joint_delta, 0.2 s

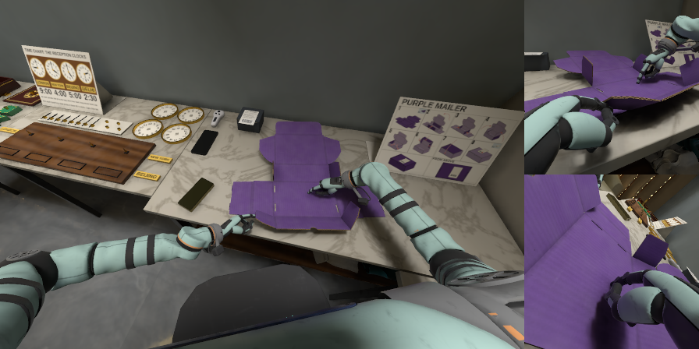R joints 8 44 -7 92 100 -79 -38, 412 -320 6, 4 4 -100, 47 88 6, 0, tips 27 65 79, 24 92 102, 5 34 54. L joints 41 45 -85 110 -8 -18 122, 305 -18 18, -27 -70 -66, -90 43 -10, 0, tips 28 -65 79, 24 -91 102, 5 -34 54. Torso joints 295. Base. Head -10 49. Camera 102 -12 615, 59 -11 -80, -17 -99 1

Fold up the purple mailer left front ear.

R507498484492468499513500t501500501i498485504m500500500 L604472441505568413533500i500498499m500500500 B500500500
